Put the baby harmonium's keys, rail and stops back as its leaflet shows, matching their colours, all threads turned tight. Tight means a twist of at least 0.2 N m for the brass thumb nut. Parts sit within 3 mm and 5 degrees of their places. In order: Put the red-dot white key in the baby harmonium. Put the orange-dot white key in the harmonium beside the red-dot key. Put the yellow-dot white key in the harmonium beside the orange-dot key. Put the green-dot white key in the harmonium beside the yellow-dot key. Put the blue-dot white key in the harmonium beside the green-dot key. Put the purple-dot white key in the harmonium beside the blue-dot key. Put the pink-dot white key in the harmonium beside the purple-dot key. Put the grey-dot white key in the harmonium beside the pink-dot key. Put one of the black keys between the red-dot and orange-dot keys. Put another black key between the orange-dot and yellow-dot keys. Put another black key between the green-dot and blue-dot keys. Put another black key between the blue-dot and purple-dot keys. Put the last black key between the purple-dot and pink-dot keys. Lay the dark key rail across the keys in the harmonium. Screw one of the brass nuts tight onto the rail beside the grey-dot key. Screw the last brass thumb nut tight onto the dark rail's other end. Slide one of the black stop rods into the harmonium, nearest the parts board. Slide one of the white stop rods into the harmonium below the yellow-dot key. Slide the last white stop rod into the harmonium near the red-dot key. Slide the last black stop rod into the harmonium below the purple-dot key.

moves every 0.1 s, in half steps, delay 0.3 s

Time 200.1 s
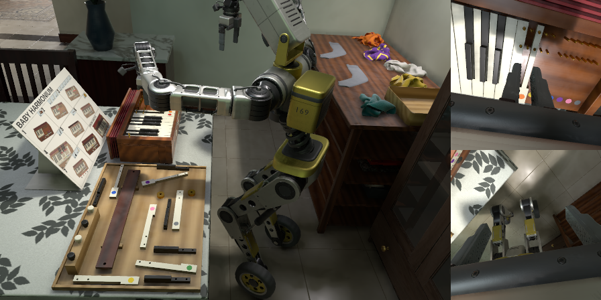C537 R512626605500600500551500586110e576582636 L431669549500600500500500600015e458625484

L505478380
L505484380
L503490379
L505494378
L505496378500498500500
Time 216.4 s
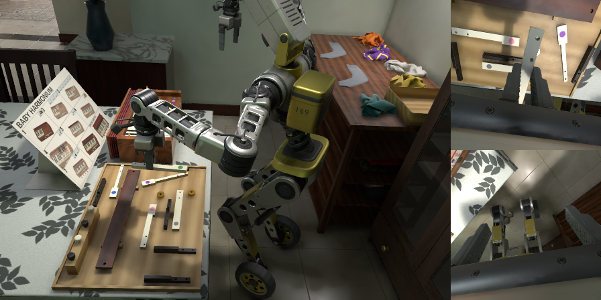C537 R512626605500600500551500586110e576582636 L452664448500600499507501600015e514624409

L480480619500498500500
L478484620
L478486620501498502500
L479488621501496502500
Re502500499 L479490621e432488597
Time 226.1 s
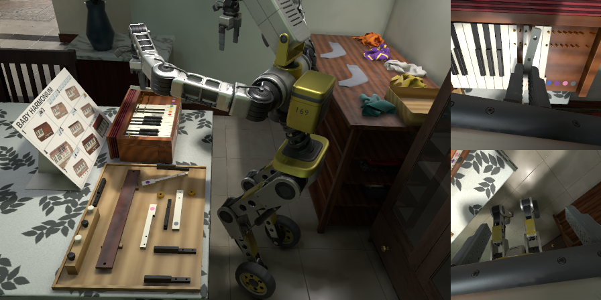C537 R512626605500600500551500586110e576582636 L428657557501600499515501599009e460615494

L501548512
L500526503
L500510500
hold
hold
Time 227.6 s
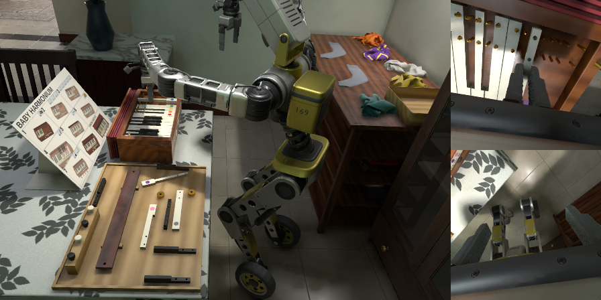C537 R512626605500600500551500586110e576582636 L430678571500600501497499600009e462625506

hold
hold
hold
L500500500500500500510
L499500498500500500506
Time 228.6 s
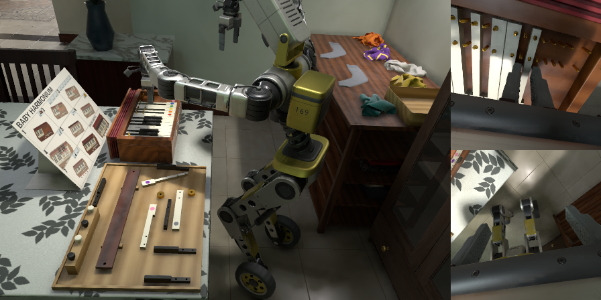C537 R512626605500600500551500586110e576582636 L430681571500600501499499600015e461626506

L513400466500526500500
L519406441500546500503
L526426420500564500500
L532450405500574500500
L533472399499578498500
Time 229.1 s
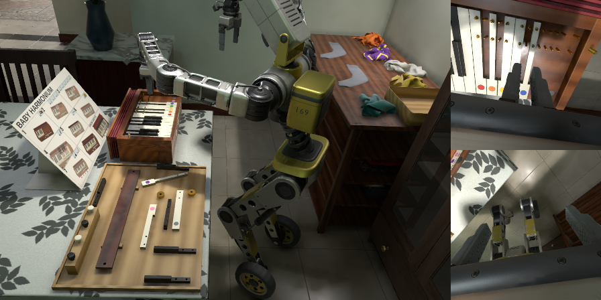C537 R512626605500600500551500586110e576582636 L431664567500600501508499600015e461618501

L535488398499578498500
L535500398497578500500
L535508398497580500500
L535516398499580498500
L533524399499580498500
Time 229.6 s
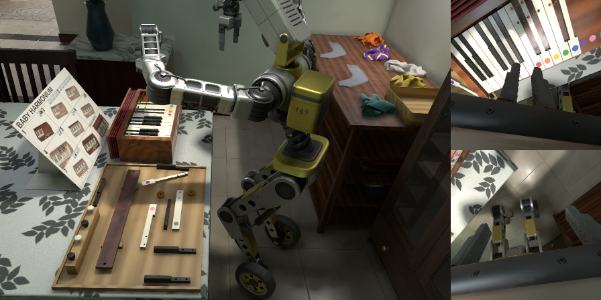C537 R512626605500600500551500586110e576582636 L441652539500600501574500567018e460616469

L534530401499580498500
L534536404499580498500
L532542405499578498500
L531546406499578498500
L530552412499578498500
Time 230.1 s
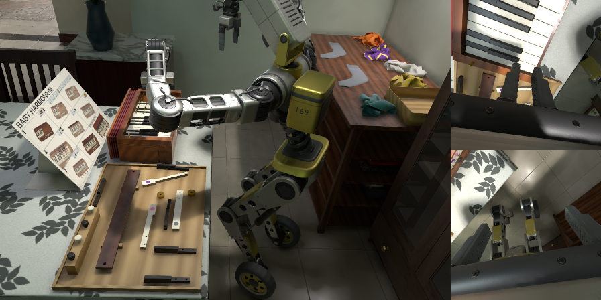C537 R512626605500600500551500586110e576582636 L450656514499600501600501505018e467621447

L529560414499578498500
L529570417500578500500
L525582425500570500500
L521596438498558501500e565500460
L514596455498540501500e541502475
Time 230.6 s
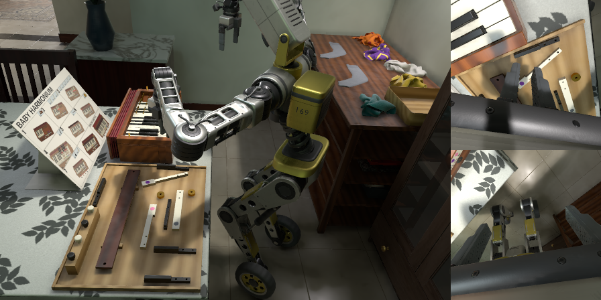C537 R512626605500600500551500586110e576582636 L459672487500600501571500430018e491626420

L508582477500518500500e513502491
L503556493500506500500e497500502
L500524497e495502504
L500504500
hold
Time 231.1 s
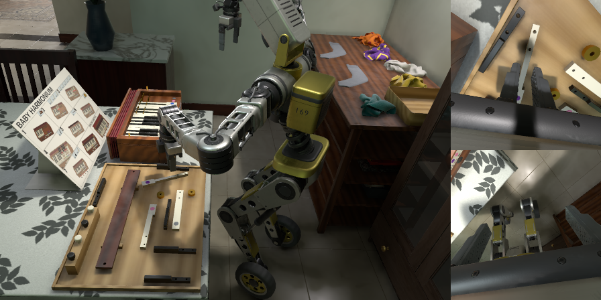C537 R512626605500600500551500586110e576582636 L464696475500600500540500408018e500626414

hold
hold
L500512500
L500526500
L500524500
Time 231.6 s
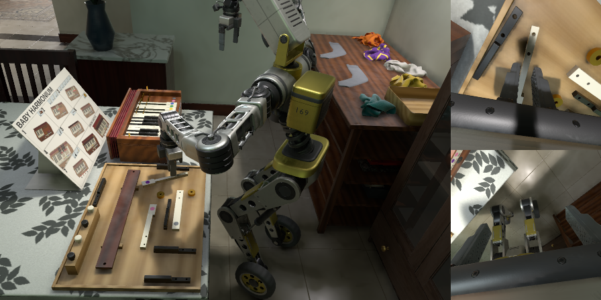C537 R512626605500600500551500586110e576582636 L464697475500600500539500408018e500627414

L500516500
hold
L500502500500500500482
hold
hold
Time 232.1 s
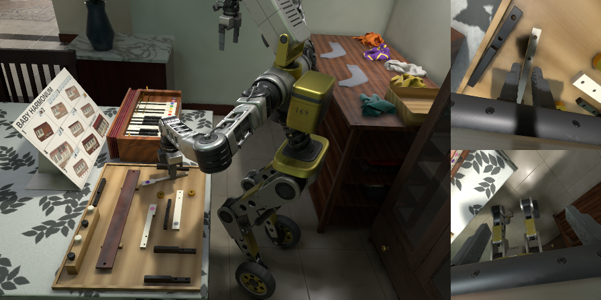C537 R512626605500600500551500586110e576582636 L464702475500600500539500408018e499627415

hold
L500494500
L500468500
L498438501500496500500
L497412510499484498500
L492396520499472498500
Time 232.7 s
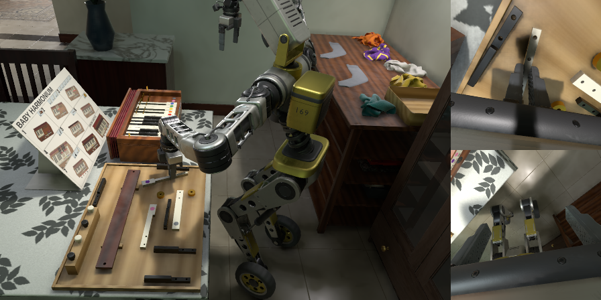C537 R512626605500600500551500586110e576582636 L464701475500600500539500408009e499627415

L489392535500456500500
L486396549500440500500
L481406563499430498500
L475418575500428500500e417488566
L472428584500426500500e418478574
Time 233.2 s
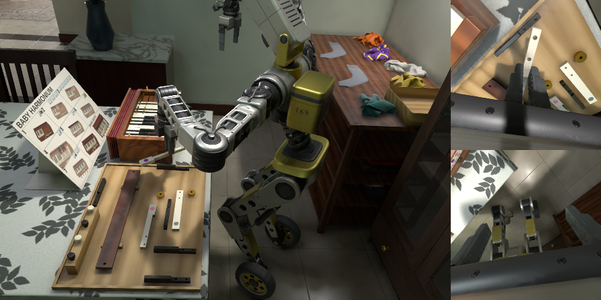C537 R512626605500600500551500586110e576582636 L462675480500600500563500422009e497626416

L471438590500426500500
L471448596500428500500
L468458600501428502500
L468468602501426502500e452468594
L468476605501426502500e465454595
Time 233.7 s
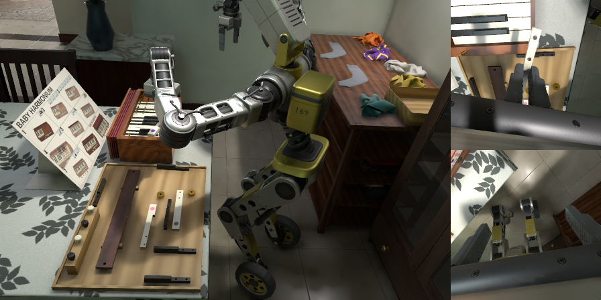C537 R512626605500600500551500586110e576582636 L454654502500600499598499480009e475622434

L466482606501426502500e473458596
L466490606501426502500
L467500608501428502500
L467510608501428502500
L466520606501426502500
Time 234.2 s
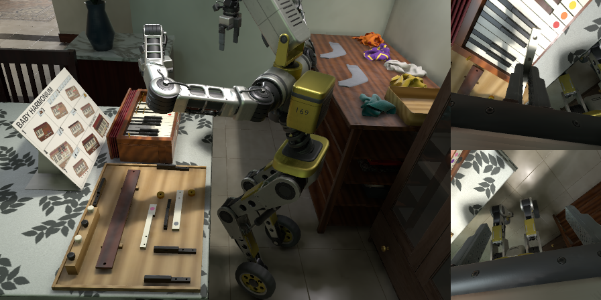C537 R512626605500600500551500586110e576582636 L445646531501600499587500549009e462612461

L465530605501426502500
L465542602501430502500
L469558594501434502500
L473576579501448502500
L476588559501464502500
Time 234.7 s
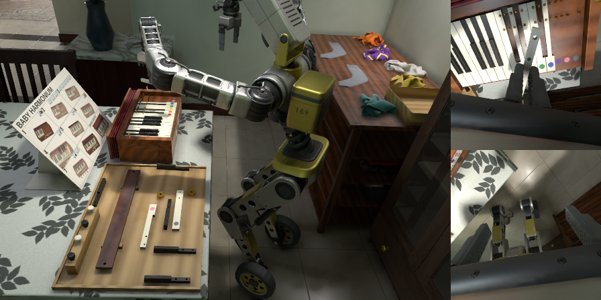C537 R512626605500600500551500586110e576582636 L436651560501600499536500593009e460610491

L485582533501480502500
L494566512501492502500
L497538502
L497514500
hold
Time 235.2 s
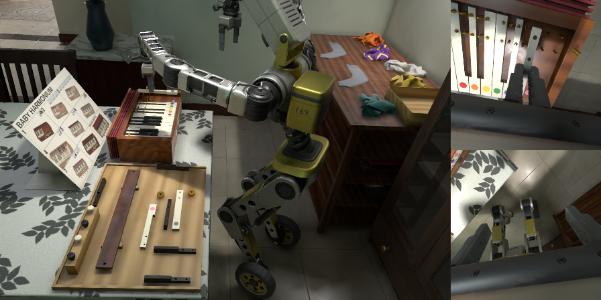C537 R512626605500600500551500586110e576582636 L430671577501600500500500600009e465619514

hold
L500506500500498500500
L500510500498496501500
L500510500
L500508500
L500510500
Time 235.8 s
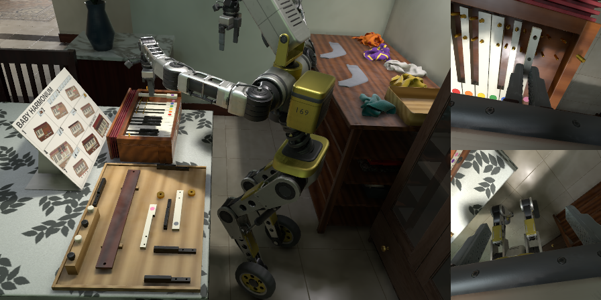C537 R512626605500600500551500586110e576582636 L430675577500600500499500600009e465622514

L500514500
L500514500
L500514500
L500512500500502500500
L500510497
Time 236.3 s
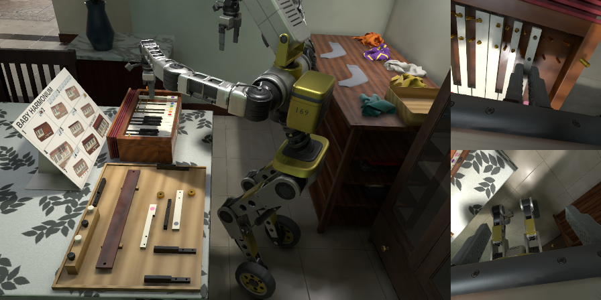C537 R512626605500600500551500586110e576582636 L430678577500600499498501600009e465623514

L502506499500502500500
L500504500
hold
hold
L500498500502500499510
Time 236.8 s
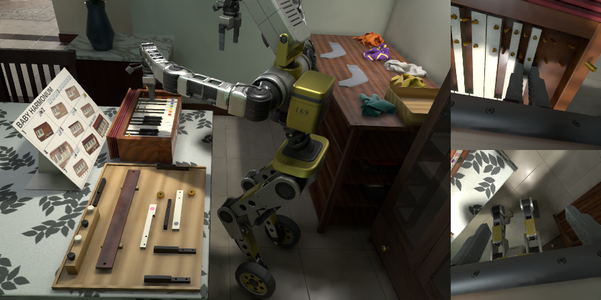C537 R512626605500600500551500586110e576582636 L430681577500600499499501600009e465625513

L500498500502500499506
L500500500500500500500
hold
L500494500
L500466500
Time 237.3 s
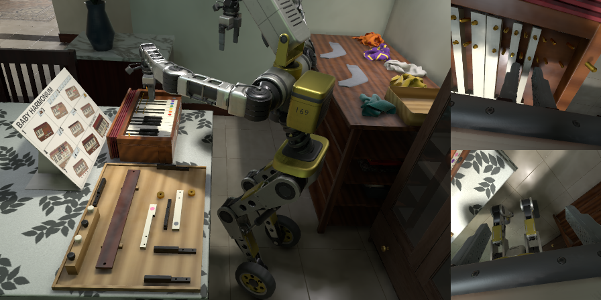C537 R512626605500600500551500586110e576582636 L430681577500600500499500600017e465625513

L501436494
L504416472500494500500
L507412445500488500508
L509422417500480500500
L512440395499472498500
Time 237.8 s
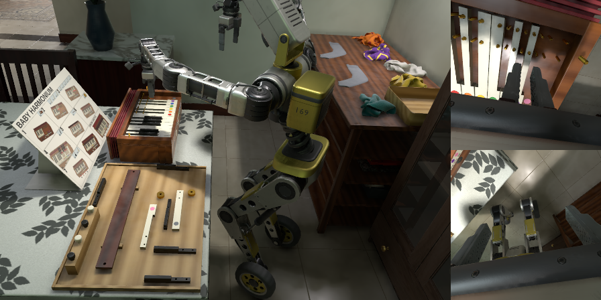C537 R512626605500600500551500586110e576582636 L430673576500600500499500600015e465621513

L513458382499468498500
L514470376499466498500
L514482373499464498500
L516490372499464498500e516500375
L516496372499464498500e527504377
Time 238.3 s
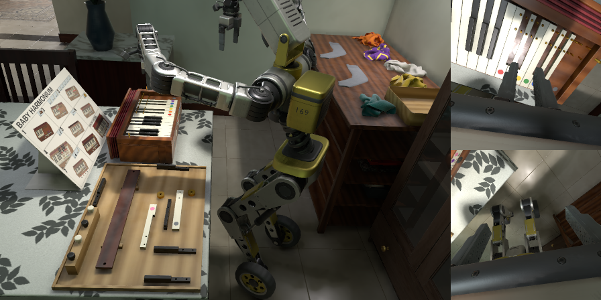C537 R512626605500600500551500586110e576582636 L433654553499600500478500598023e459612487

L516502372499464498500
L516508372499464498500
L516510372499464498500
L516516372499464498500
L514520373500466500500
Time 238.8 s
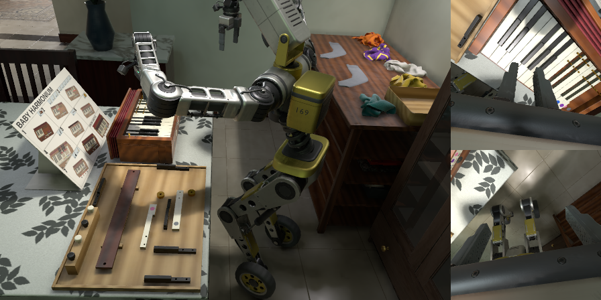C537 R512626605500600500551500586110e576582636 L438652518499600500447500585023e465613453

L514522373500466500500
L516526375499464498500
L515530378499464498500
L513532379499466498500
L513534379499466498500
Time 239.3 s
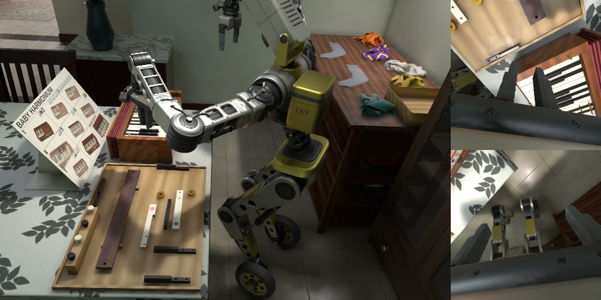C537 R512626605500600500551500586110e576582636 L443656483499600501422499562023e482622426

L515540381500466500500e579532465
L514546383500466500500e576532472
L514552386500466500500e571516478
L514562391497466500500e564502483
L512568397497468500500
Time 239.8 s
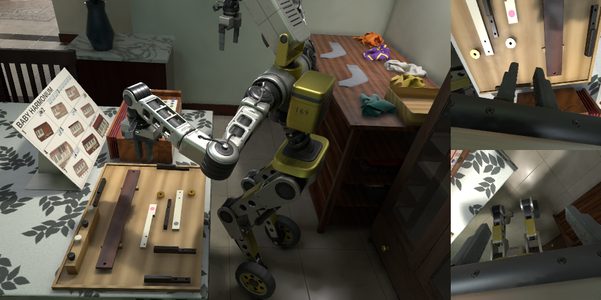C537 R512626605500600500551500586110e576582636 L448667446500600501405500530023e510633411

L510580411498476501500
L508588430500484500500
L505578459500492500500e512508499
L501562484e503510500
L500534497498500501500
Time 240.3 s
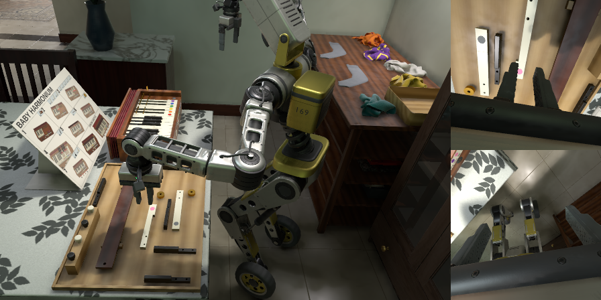C537 R512626605500600500551500586110e576582636 L451684420500600500400500504023e522633408

hold
hold
hold
L498514501
L498526501
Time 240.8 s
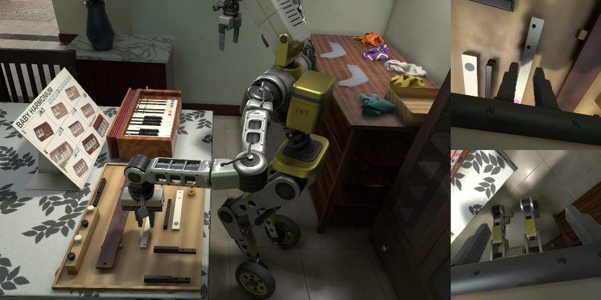C537 R512626605500600500551500586110e576582636 L452697415500600500400500500023e523635408

L498524501
L500516500
hold
L500502500500500500477
hold
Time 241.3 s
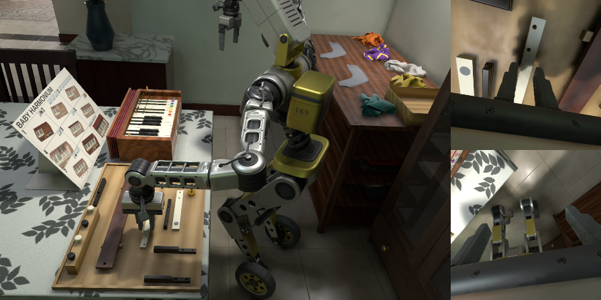C537 R512626605500600500551500586110e576582636 L452701415500600500400500500023e522635408

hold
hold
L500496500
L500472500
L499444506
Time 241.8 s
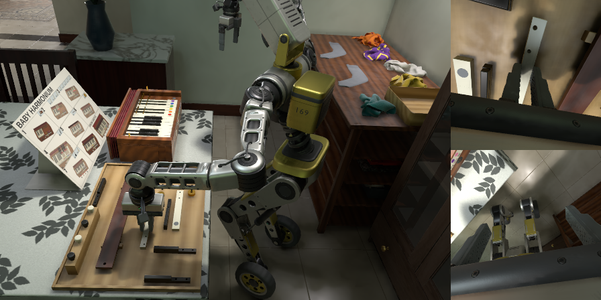C537 R512626605500600500551500586110e576582636 L452702415500600500400500500015e522635408

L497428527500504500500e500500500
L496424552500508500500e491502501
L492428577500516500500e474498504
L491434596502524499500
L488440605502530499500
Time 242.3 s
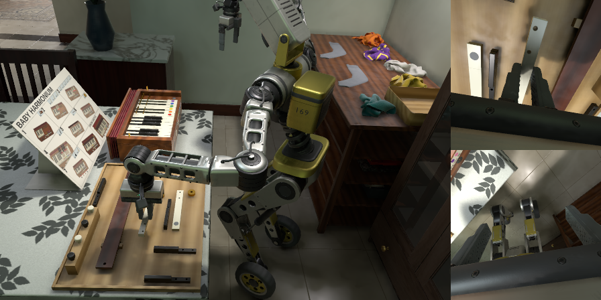C537 R512626605500600500551500586110e576582636 L451690419500600500400500502017e523634408

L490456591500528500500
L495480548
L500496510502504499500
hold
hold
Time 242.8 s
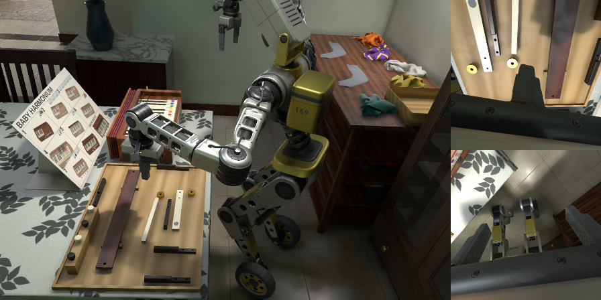C537 R512626605500600500551500586110e576582636 L448674443499600499403500525000e512632410

L500502497500500500520
L508510477500496500500
L513520453503490500500
L517534435504482499500
L520544429506478498500
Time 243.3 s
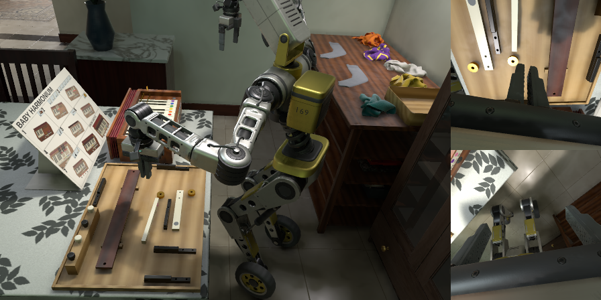C537 R512626605500600500551500586110e576582636 L449675441500600500403500524020e513632410

L516544447506482498500
L509538471503490500500e520508498
L503534488500496500500e512510499
L501532494
L499520498
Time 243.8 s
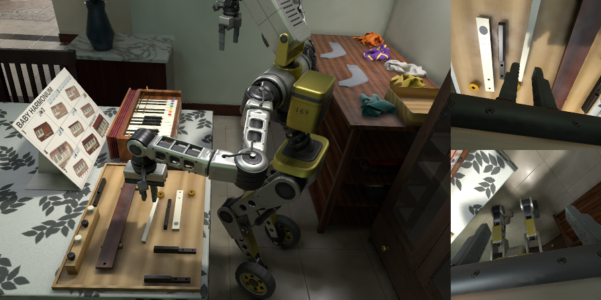C537 R512626605500600500551500586110e576582636 L453685427500600505400500509020e523633408

hold
L501500502
hold
L500504500
L500520500
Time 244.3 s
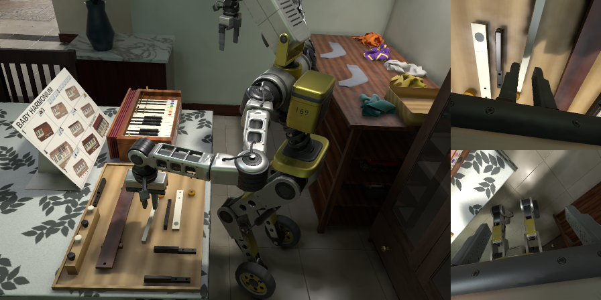C537 R512626605500600500551500586110e576582636 L453690426501600505400500508020e523634408

L500538500
L500542500503500500500
L500538500
L500528500e498508501
L498518501
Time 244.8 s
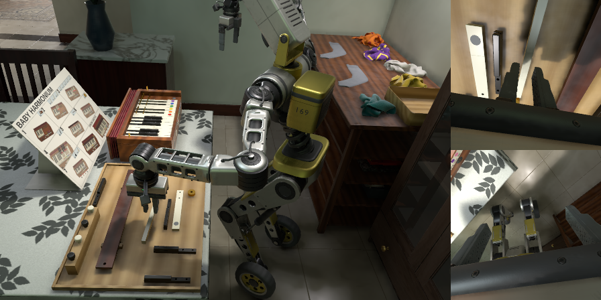C537 R512626605500600500551500586110e576582636 L453696426501600505400500508020e523634408

hold
hold
L500500500498500501480
hold
hold
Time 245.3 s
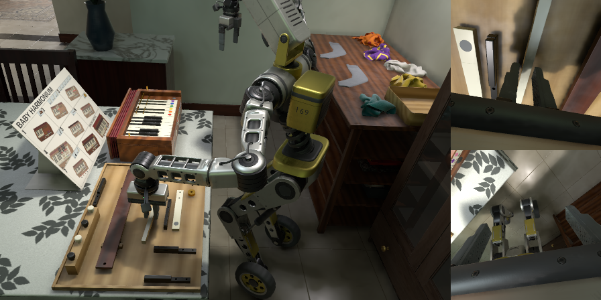C537 R512626605500600500551500586110e576582636 L453701426500600506400500508020e523635408

hold
L500500500500500497500
L500498500500500490500
L498496501499502481500
L497496500497502472500
L497498500496500468500
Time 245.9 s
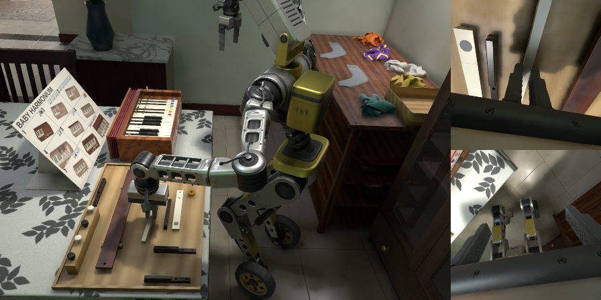C537 R512626605500600500551500586110e576582636 L453701426501600505400500508011e523635408

L496498501495500466500
L496498501495500466500
L496500501495500466500
L496500501495500466500
L496500501495500466500
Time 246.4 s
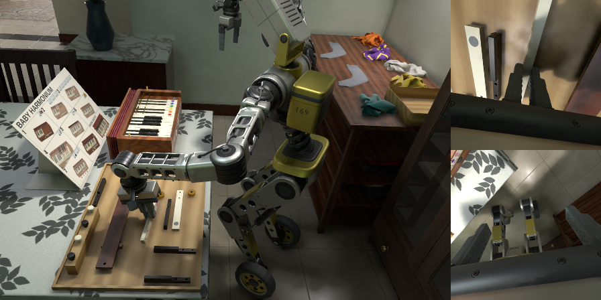C537 R512626605500600500551500586110e576582636 L452700426529596503405529509011e503630413

L496500501496500468500
L496500501497500472500
L496502501498500477500
L497502500498502484500
L500500500499502491500
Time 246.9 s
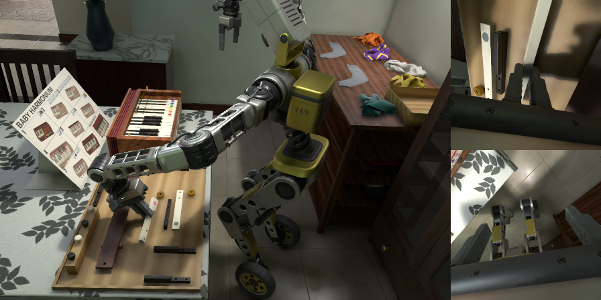C537 R512626605500600500551500586110e576582636 L451700427556583500417556507011e488629422

L500500500499500496500
hold
hold
hold
L502498499500500500510
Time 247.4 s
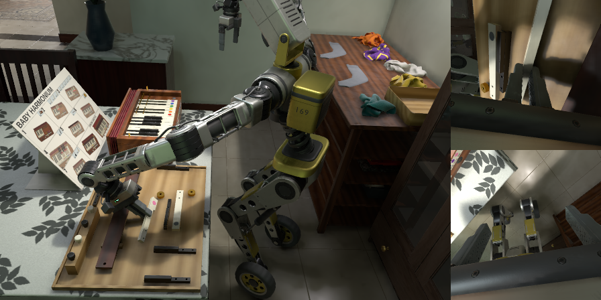C537 R512626605500600500551500586110e576582636 L451701427567575499426566507011e480630428

L502498499500500500508
L500496500
L496490501
L480474500500500503500
L466462500500500507500
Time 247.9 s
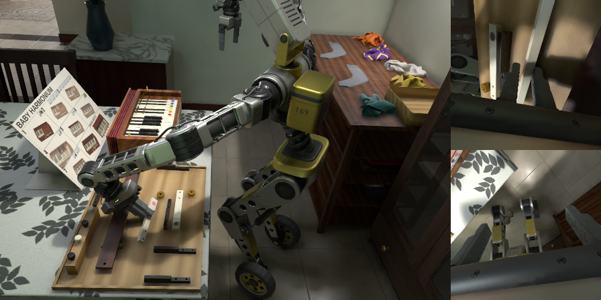C537 R512626605500600500551500586110e576582636 L451700427567574499426567507019e480630428

L468466501500500517500
L480476497499498526500
L493484493500498527500
L498490494500500524500
L503494493500500524500
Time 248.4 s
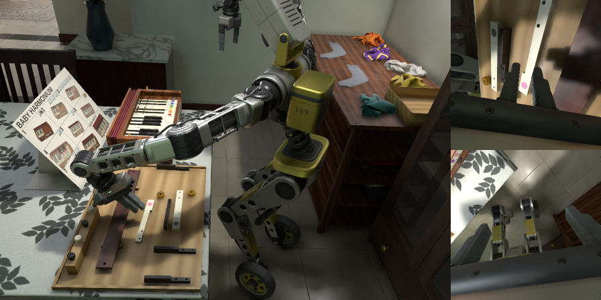C537 R512626605500600500551500586110e576582636 L445693427559580499420559507019e480628428

L509498491501498529500
L513504491501498539500e588528454
L515508489501498549500e602540453
L514516492501498546500
L511520492501498539500
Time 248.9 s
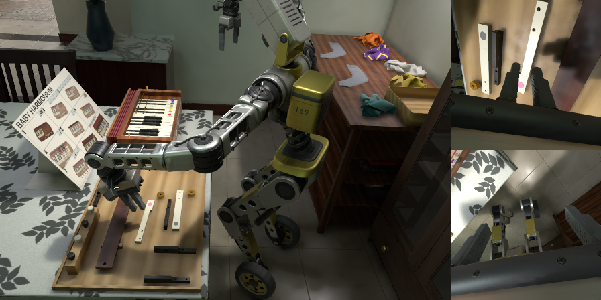C537 R512626605500600500551500586110e576582636 L445691424535594499407535505019e495629417

L506524495502500526500
L506524498501500512500
L503516500501500504500
L500506500
hold
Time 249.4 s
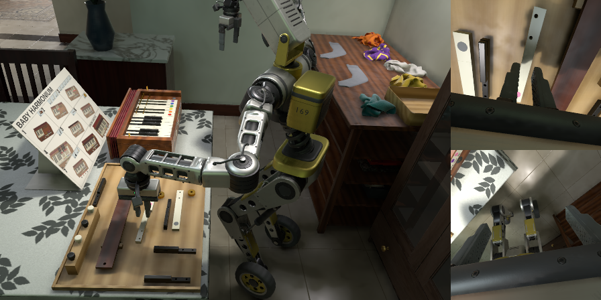C537 R512626605500600500551500586110e576582636 L448696423501600500400501505019e518637409

hold
L499514498499500498505
L497526500
L497524500
L499516498
L500508500
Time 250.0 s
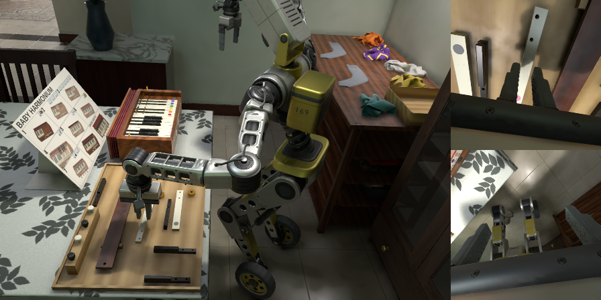C537 R512626605500600500551500586110e576582636 L448699422500600500400500504024e518637409

L500502500500500500476
hold
hold
hold
L500494500
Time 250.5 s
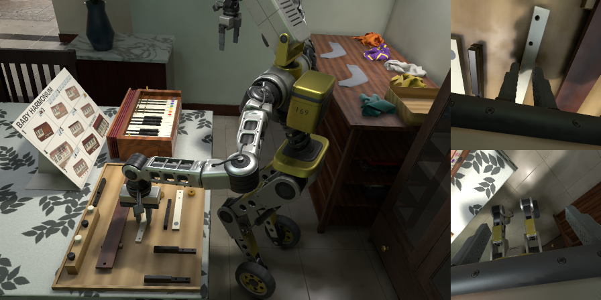C537 R512626605500600500551500586110e576582636 L448702422500600500400500504015e518637409

L501470502
L500442507e504502499
L500426530500504500500e496500501
L497420557500510500500e482494503
L493424582500520500500e461490508
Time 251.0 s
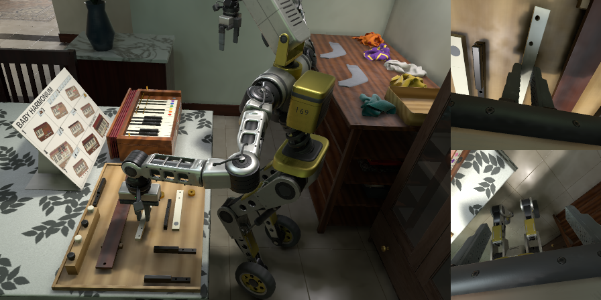C537 R512626605500600500551500586110e576582636 L448698423500600500400500504015e518637409

L493432599502528499500e449486512
L493440609500532500500e439480517
L492446615500534500500e432474522
L493452616502534499500e426474531
L491458617502534499500
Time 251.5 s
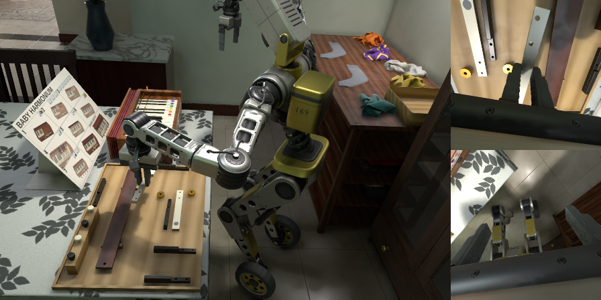C537 R512626605500600500551500586110e576582636 L447677443500600500402500522015e512635410

L490462619500534500500
L494466621500536500500
L492468622502536499500
L492472622502534499500
L491476623503534500500
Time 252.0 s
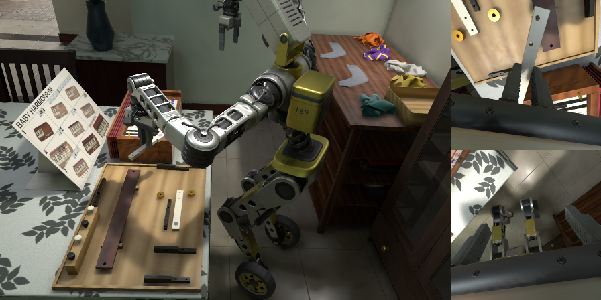C537 R512626605500600500551500586110e576582636 L444665475500600499415501552015e491626420

L491476623503534500500
L491478623501536502500e446464599
L492484625501536502500e455464605
L492486625500534500500
L492490625500534500500
